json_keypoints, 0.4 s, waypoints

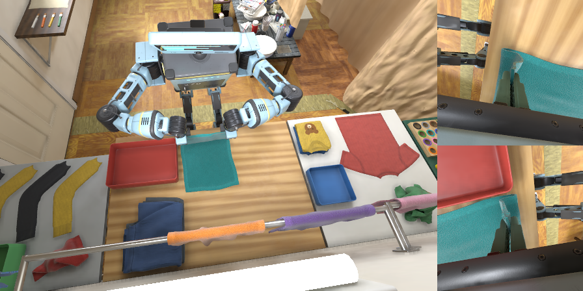R 422 -138 893, -25 0 -97, -97 0 25, 5. L 431 92 907, -26 -1 -96, 96 0 -26, 3. Base. Camera 939 -58 1835, -43 9 -90, 16 99 2
{"right": {"points": [452.1, -138.4, 1008.8, 433.4, -138.1, 889.7, 409.6, -138.1, 895.9]}, "left": {"points": [462.2, 92.7, 1022.9, 441.6, 91.6, 904.1, 419.4, 91.6, 910.2]}, "base": [0.0, 0.0, 0.000]}

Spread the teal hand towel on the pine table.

{"right": {"points": [408.2, -139.1, 1015.4, 391.1, -138.8, 896.2, 371.6, -138.8, 900.7]}, "left": {"points": [413.0, 91.9, 1029.5, 395.8, 91.6, 910.4, 376.3, 91.5, 914.8]}}
